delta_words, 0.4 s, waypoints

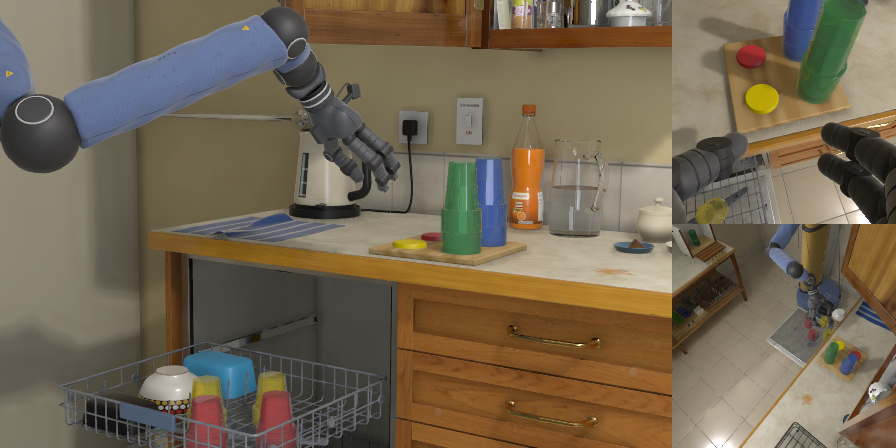R 64 182 1951, 52 76 39, 61 -1 -79, 63, tips 0 -43 176, 15 42 178, -15 42 178. Base. Camera 694, 0 14 99, 100 -1 0

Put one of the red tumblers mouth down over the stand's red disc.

R left 117 down 101 near 26 tipnear 1 ccw 2 tipleft 2 open 1t500500500i500501500m500500500 B500500500
